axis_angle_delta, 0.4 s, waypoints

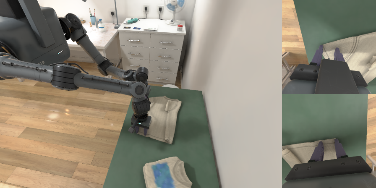R 647 -75 14, 1 0 -100, -100 -7 -1, 37. L 563 151 14, 0 0 -100, 100 6 0, 40. Base. Camera 818 -486 715, -28 67 -69, 93 37 -1

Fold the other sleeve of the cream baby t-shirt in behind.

right position: -0.1 0.0 -0.3; gripper: 3.7
left position: 0.0 0.0 -0.4; rotation: 0.64 0.77 0.00 0.4; gripper: 3.8
base: 0.0 0.0 0.0
